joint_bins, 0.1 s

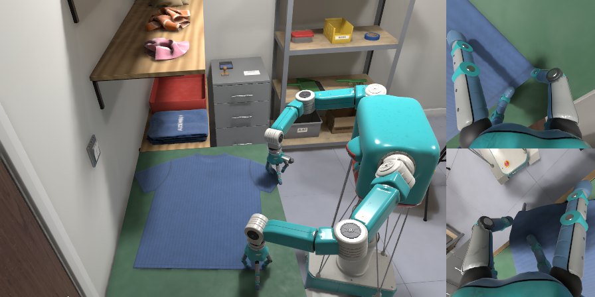R joints 82 19 -78 72 90 -86 53, 456 -18 19, -13 -3 -99, 96 27 -13, 36, tips 0 -25 123, 92 0 112, 0 24 123, -92 0 112. L joints 51 74 -55 78 -94 81 -156, 479 516 17, -1 1 -100, -98 -19 1, 36, tips 0 25 123, 94 0 111, 0 -24 123, -94 0 111. Torso joints 431. Base. Camera 392 1232 1112, 20 -77 -61, -97 -23 -4

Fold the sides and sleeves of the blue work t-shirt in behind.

128 127 128 126 128 128 127 73 128 128 128 128 128 128 128 128 128 128 128 128 128 128 128 128 128 128 128 72 128 128 128 128 128 128 128 128 128 128 128 128 128 128 128 128
